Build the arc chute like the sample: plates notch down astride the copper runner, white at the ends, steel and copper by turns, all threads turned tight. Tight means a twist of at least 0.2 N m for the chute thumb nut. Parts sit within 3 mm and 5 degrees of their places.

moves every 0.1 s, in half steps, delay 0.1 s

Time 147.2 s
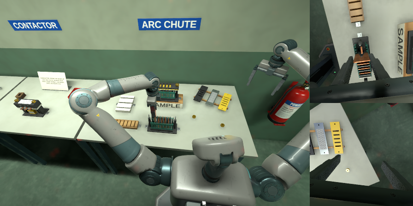C547 R653668419500600500573500432128e681628344 L489693400500600500513500599050e421612350

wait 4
L498500500
hold
hold
L498498498
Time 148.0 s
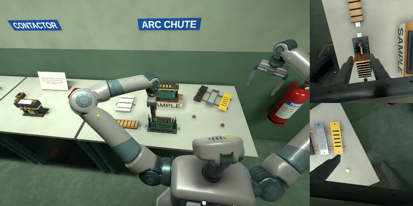C547 R653668419500600500573500432128e681628344 L489693400500600500513500599050e421612350

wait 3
L501502496
L501510496
L499522496
L498540498
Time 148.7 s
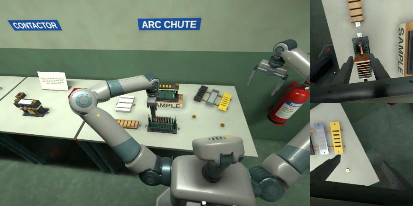C547 R653668419500600500573500432128e681628344 L489695400500600500513500599050e421612350

L498558498
L500568498
L500564498
L500548498
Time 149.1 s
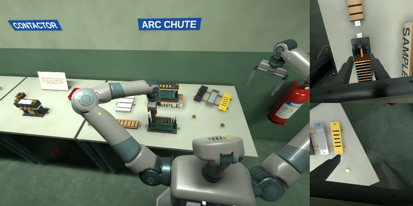C547 R653668420500600500573500432128e681628344 L489706400500600500513500599050e420615354

L498530498
hold
hold
hold
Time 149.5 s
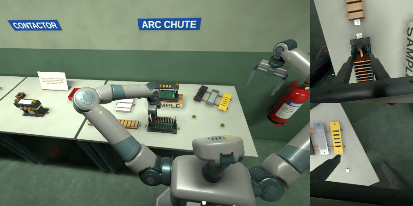C547 R653668419500600500573500432128e682628344 L489710400500600500513500599050e420616356

L500498498500500502510
hold
hold
hold
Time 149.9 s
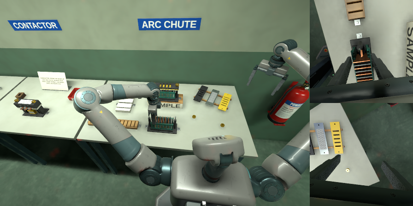C547 R653668419500600500573500432128e681628344 L489710400499600500513500599060e421616356

L498496498
L498482498
L494466499500500500506
L463462503
